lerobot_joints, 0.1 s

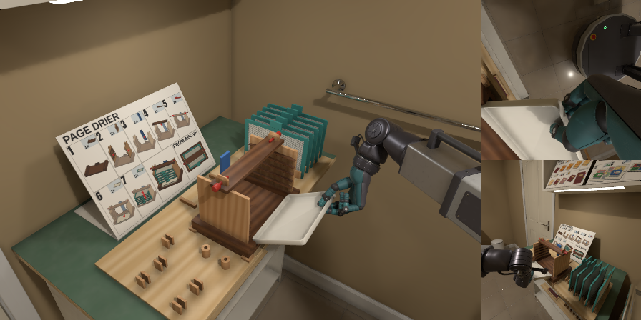R joints 28 87 101 28 -94 116, 626 -159 94, 57 68 -47, -54 -12 -83, 0, tips 15 40 122, 23 55 121, 7 54 123, -8 29 64, -17 31 56. Torso joints 661. Base. Camera 351 481 695, 54 -61 -57, -74 -67 2
{"j1.pos": 27.7, "j2.pos": 87.4, "j3.pos": 101.4, "j4.pos": 28.1, "j5.pos": -93.8, "j6.pos": 115.8, "grip.pos": 0, "thumb_x.pos": 14.9, "thumb_y.pos": 39.6, "thumb_z.pos": 121.7, "index_x.pos": 23.1, "index_y.pos": 54.9, "index_z.pos": 121.0, "middle_x.pos": 7.1, "middle_y.pos": 54.5, "middle_z.pos": 122.8, "ring_x.pos": -7.9, "ring_y.pos": 28.9, "ring_z.pos": 64.1, "little_x.pos": -16.8, "little_y.pos": 30.6, "little_z.pos": 56.3, "t1.pos": 661.1, "forward.pos": 0.0, "left.pos": 0.0, "turn_left.pos": 0.0}

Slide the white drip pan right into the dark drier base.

{"j1.pos": 27.8, "j2.pos": 86.2, "j3.pos": 96.7, "j4.pos": 30.2, "j5.pos": -89.9, "j6.pos": 114.0, "grip.pos": 0, "thumb_x.pos": 15.3, "thumb_y.pos": 49.3, "thumb_z.pos": 118.2, "index_x.pos": 22.5, "index_y.pos": 51.6, "index_z.pos": 119.9, "middle_x.pos": 6.0, "middle_y.pos": 46.8, "middle_z.pos": 119.0, "ring_x.pos": -7.8, "ring_y.pos": 29.4, "ring_z.pos": 62.3, "little_x.pos": -16.5, "little_y.pos": 30.7, "little_z.pos": 57.8, "t1.pos": 661.2, "forward.pos": -0.1, "left.pos": 0.0, "turn_left.pos": 0.0}
